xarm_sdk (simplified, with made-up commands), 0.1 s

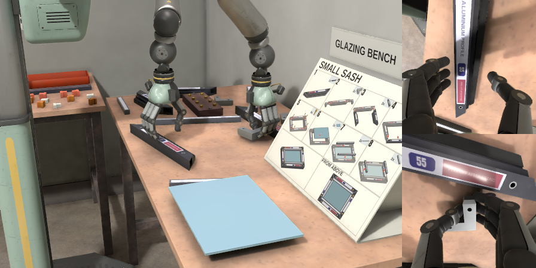R 618 -147 30, 0 -1 -100, 39 -92 1, 16, tips 0 -16 144, 23 16 146, 0 18 146, -23 17 146. L 321 -123 60, -1 1 -100, 96 27 -1, 67, tips 0 43 145, 23 -42 147, 0 -42 147, -23 -42 147. Base. Camera 28 -1433 548, 28 89 -35, 95 -30 -1
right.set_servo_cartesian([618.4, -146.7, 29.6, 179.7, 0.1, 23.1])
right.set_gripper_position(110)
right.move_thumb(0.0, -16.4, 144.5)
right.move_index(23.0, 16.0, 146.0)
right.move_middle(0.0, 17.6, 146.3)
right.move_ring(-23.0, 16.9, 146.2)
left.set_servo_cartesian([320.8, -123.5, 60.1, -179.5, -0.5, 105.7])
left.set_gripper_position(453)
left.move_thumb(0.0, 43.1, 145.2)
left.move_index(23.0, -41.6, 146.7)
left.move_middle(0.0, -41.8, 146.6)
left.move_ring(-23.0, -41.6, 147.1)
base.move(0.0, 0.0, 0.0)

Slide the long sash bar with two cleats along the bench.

right.set_servo_cartesian([612.8, -152.5, 58.5, 179.7, 0.1, 22.7])
right.set_gripper_position(10)
right.move_thumb(0.0, -1.4, 138.5)
right.move_index(23.0, 9.2, 144.2)
right.move_middle(0.0, 9.2, 143.5)
right.move_ring(-23.0, 7.9, 143.2)
left.set_servo_cartesian([320.5, -123.4, 60.3, -179.5, -0.5, 105.7])
left.set_gripper_position(460)
left.move_thumb(0.0, 43.6, 145.2)
left.move_index(23.0, -42.0, 146.7)
left.move_middle(0.0, -42.7, 146.6)
left.move_ring(-23.0, -42.0, 147.1)
base.move(-0.1, 0.0, 0.0)
